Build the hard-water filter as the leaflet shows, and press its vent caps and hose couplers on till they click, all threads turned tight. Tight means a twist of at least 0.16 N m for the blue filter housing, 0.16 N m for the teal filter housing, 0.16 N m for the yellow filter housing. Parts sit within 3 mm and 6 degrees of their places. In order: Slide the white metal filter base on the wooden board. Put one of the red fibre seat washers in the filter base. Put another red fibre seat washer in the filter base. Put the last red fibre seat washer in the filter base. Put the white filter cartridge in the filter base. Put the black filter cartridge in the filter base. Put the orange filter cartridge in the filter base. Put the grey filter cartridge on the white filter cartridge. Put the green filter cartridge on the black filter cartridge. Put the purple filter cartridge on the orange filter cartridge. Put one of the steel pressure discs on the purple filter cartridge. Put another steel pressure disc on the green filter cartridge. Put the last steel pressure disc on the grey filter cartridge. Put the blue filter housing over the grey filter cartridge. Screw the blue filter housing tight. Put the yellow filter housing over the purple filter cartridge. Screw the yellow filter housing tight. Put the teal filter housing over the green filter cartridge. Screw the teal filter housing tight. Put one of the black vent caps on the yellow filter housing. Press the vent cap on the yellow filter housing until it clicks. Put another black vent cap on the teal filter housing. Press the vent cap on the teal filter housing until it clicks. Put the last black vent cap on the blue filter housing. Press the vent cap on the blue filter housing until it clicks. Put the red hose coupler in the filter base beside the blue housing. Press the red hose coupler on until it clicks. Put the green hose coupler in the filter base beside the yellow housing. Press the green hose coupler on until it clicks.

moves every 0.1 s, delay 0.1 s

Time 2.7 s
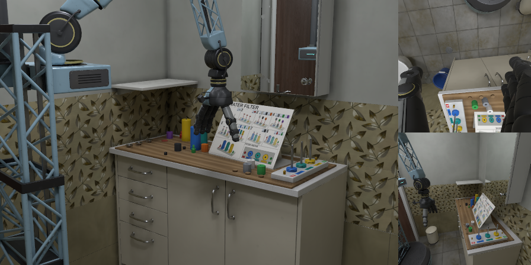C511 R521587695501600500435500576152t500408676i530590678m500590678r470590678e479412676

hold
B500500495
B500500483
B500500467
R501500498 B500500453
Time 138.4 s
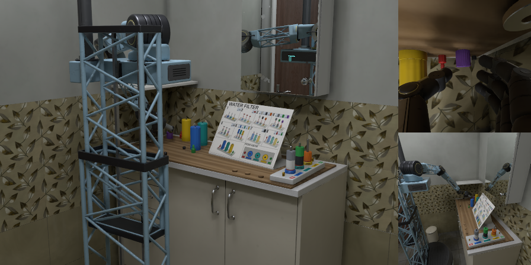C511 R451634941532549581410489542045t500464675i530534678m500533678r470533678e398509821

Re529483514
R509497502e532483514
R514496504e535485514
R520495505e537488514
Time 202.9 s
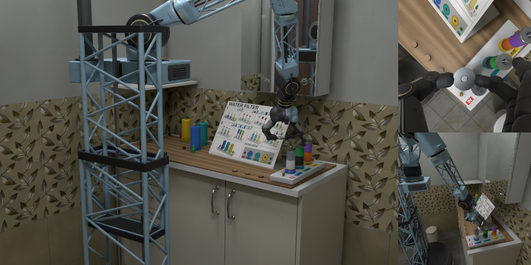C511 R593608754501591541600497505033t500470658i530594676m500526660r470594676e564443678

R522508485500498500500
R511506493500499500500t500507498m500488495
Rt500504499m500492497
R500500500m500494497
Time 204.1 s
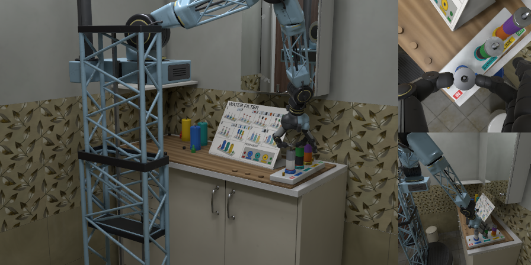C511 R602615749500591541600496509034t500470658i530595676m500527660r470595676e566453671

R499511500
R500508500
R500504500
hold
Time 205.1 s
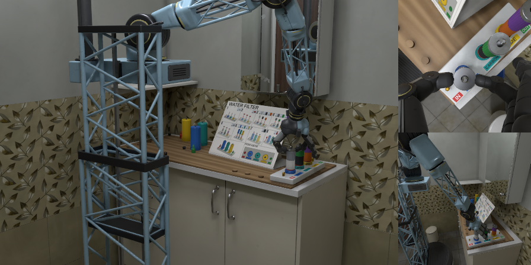C511 R601619749500591541600496509034t500470658i530595676m500527660r470595676e567457671

hold
Rt500498500m500501500
Rt500498500
Rt500494500i500502499m500505500r500502499
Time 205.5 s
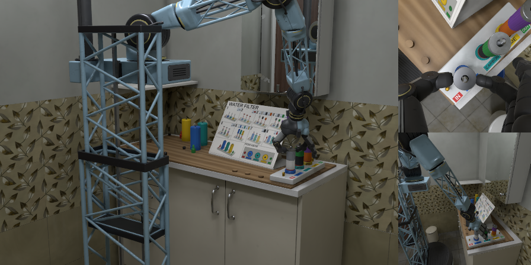C511 R601620749500591541600496509037t500469658i530595676m500529661r470595676e567457671

Rt500494501i500515492m500506500r500515492
Rt500496500i500519489r500519489
Ri500518489r500518489
R499500500i500514489m500501499r500515489
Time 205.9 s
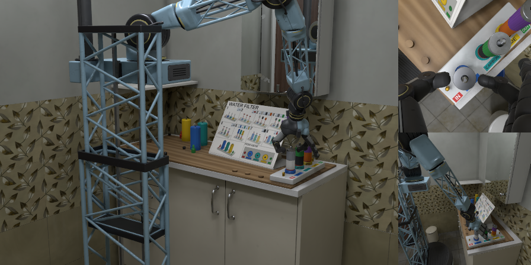C511 R601620749500591541600496509047t500463658i530607670m500534661r470607670e567457671

Ri500511491r500511491
hold
hold
R500499496r500502498
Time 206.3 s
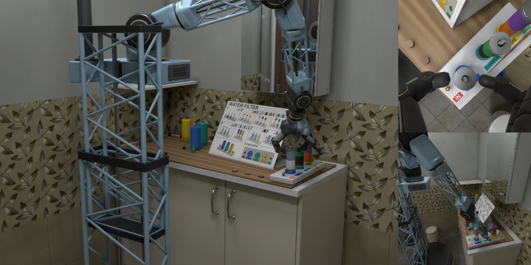C511 R601620749500591541600496509048t500463658i530623659m500535660r470623659e567457671

R500499492i500501499
R500499493
R500500497
hold
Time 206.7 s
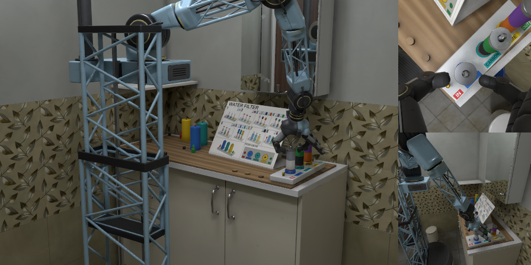C511 R601619746500591541600496509048t500463658i530624657m500535660r470624657e567457669

hold
hold
Rt500494507i500496504m500506507r500496504
Rt500477518i500485512m500524517r500485512
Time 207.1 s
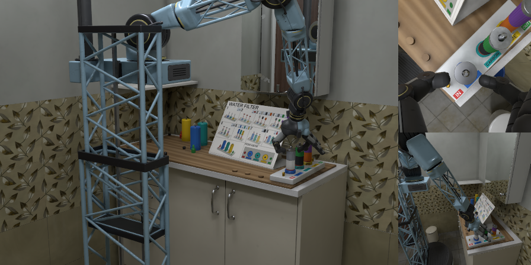C511 R601620746500591541600496509048t500463658i530624657m500535660r470624657e567457669

Rt500457519i500473518m500543518r500473518
Rt500458512i500474516m500546510r500471517
Rt500466501i500480510r500480510
Rt500482497m500513498
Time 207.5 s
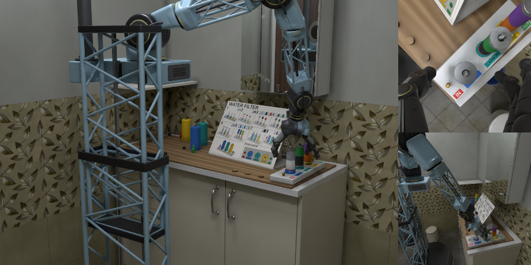C511 R601620746500591541600496509129t500425679i530601674m500578680r470600674e567457669

Rm500503499
hold
R499499500500499500500t500500499i500498500m500498500r500498500
R498493501500498500500t500505500i500494500m500495500r500494500
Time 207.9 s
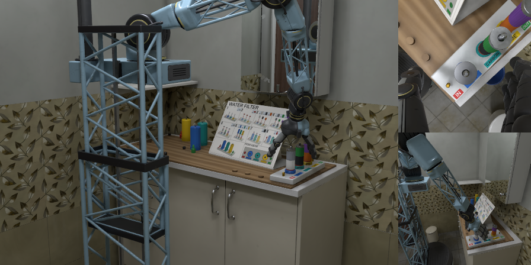C511 R601620746500591541600496509152t500408676i530591678m500590678r470591678e567457669

R497485502499497500500t500508500i500492500m500492500r500492500
R491475505499492499500t500510500i500490500m500491500r500490500
R482469511498485499500t500510500i500490500m500490500r500490500
R473470519497477499500t500509500i500490500m500490500r500490500
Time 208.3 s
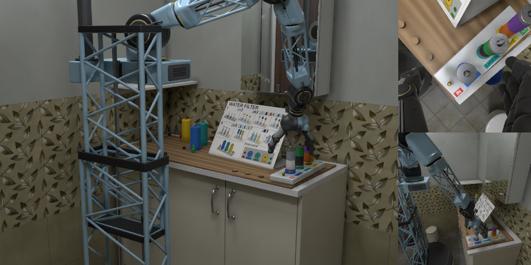C511 R599614747498592540599496515142t500416676i530581678m500581678r470582678e565452670

R467476528497472499500t500507500i500490500m500490500r500490500
R467486535497470499500t500506500i500490500m500489500r500489500
R469493537497470499500t500506500i500489500m500489500r500489500
R471497539497470499500t500507500i500489500m500489500r500489500
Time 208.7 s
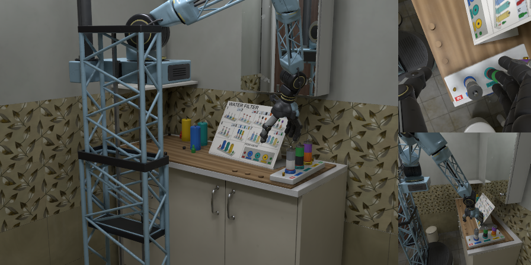C511 R587604758486593533586495550119t500426677i530569678m500568678r470568678e564442680

R472499540497469499500t500508499i500489500m500489500r500489500e509503541
R473500540497469498500t500508499i500489500m500489500r500489500e508505543
R474501540498470498500t500509500i500489500m500489500r500489500
R473501541498470498500t500509500i500495500m500496500r500495500
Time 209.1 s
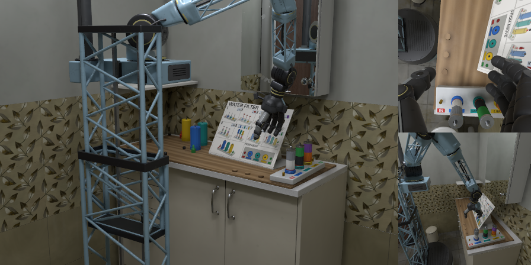C511 R575603774476595520555496583097t500434676i530555678m500555678r470555678e567443698

R472501541498470497500t500510500i500495500m500495500r500495500
R472500540499470497500t500511500
R472500540500470497500t500504500i500500499m500500499r500499500
R472500540500470497500t500502500i500497500m500497500r500497500e497506545
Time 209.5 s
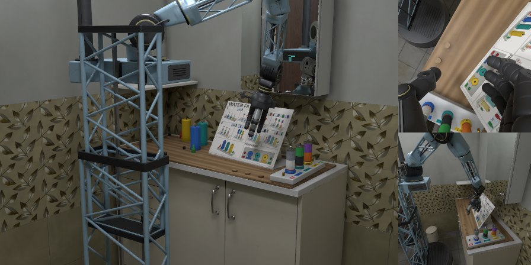C511 R563603791474596507514497599080t500444676i530548678m500548678r470548678e568444718

R472500540500470496500t500501500i500499500m500499500r500499500e495506546
R472500540500470496500t500504500e493506545
R472501540501470497500t500505500
R472501540501471497500t500502500i500499500m500499500r500499500
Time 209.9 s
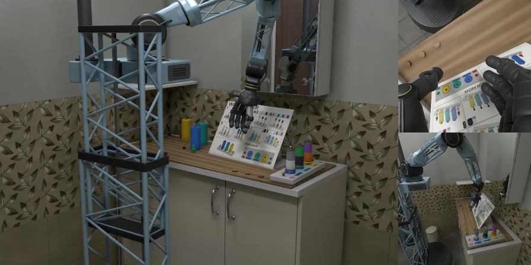C511 R551603808478598496469497595076t500447676i530547678m500546678r470546678e566447737

R472501539502471497500t500506499i500496499m500496499r500496499
R471500540502470497500t500501500i500499500m500500499r500500499
R472500539502470497500t500501500i500501500m500501500r500501500e488510538
R472500539503470497500
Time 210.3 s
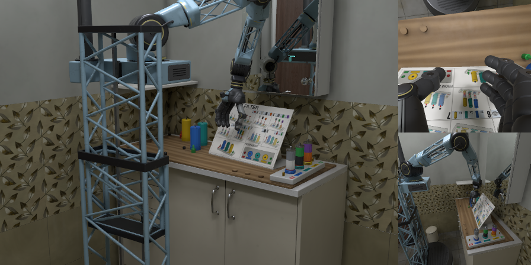C511 R539604825486598490431498573069t500452676i530544678m500544677r470544678e561450756

R472501538503470498500
R472500539503470498500
R472501539503470498500e486512531
R472501539504470499500
